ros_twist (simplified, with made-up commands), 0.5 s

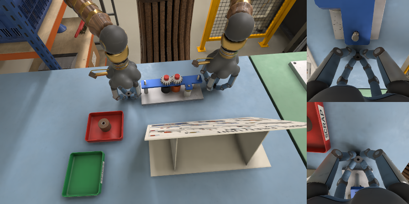R 524 -339 24, 0 0 -100, -64 76 0, 23, tips 0 -21 179, 22 0 178, 0 22 178, -21 0 178. L 569 39 25, 0 0 -100, -79 -62 0, 23, tips 0 22 179, 22 0 178, 0 -21 179, -21 1 179. Base. Camera 961 -308 630, -52 9 -85, 22 97 -3

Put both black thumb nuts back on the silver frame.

right_twist: {linear: {x: 0.003, y: 0.022, z: 0.148}, angular: {x: 0.00, y: 0.00, z: 0.18}}
right_gripper: {position: 0.008}
right_thumb: {thumb_x: 0.000, thumb_y: 0.004, thumb_z: -0.004}
right_index: {index_x: -0.005, index_y: 0.002, index_z: -0.004}
right_middle: {middle_x: -0.001, middle_y: -0.005, middle_z: -0.003}
right_ring: {ring_x: 0.002, ring_y: -0.001, ring_z: -0.003}
left_twist: {linear: {x: -0.003, y: -0.041, z: 0.148}, angular: {x: 0.01, y: -0.01, z: 0.48}}
left_gripper: {position: 0.008}
left_thumb: {thumb_x: 0.000, thumb_y: 0.000, thumb_z: 0.000}
left_index: {index_x: 0.000, index_y: 0.000, index_z: 0.000}
left_middle: {middle_x: 0.000, middle_y: 0.000, middle_z: 0.000}
left_ring: {ring_x: -0.002, ring_y: -0.002, ring_z: 0.000}
cmd_vel: {linear: {x: 0.000, y: 0.000}, angular: {z: 0.000}}
